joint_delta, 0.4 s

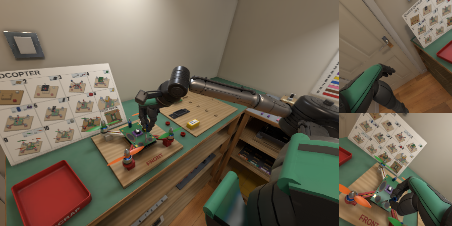R joints 118 93 -102 131 71 -69 43, 444 -321 992, -1 1 -100, 100 -3 -1, 4, tips 16 36 124, 23 55 125, 6 56 125, -10 41 57, -22 41 52. L joints 53 76 -15 130 74 -94 42, 432 287 1086, 1 0 -100, -100 1 -1, 96, tips 15 12 123, 21 -106 124, 4 -106 125, -13 -107 122, -28 -104 102. Torso joints 230. Base. Head -46 26. Camera 128 -65 1303, 56 -64 -52, -71 -70 10

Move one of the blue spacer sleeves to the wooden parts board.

R479559523395561547329496t499511496i499493497m500494497r499503498l500500500 B500500500 E501500
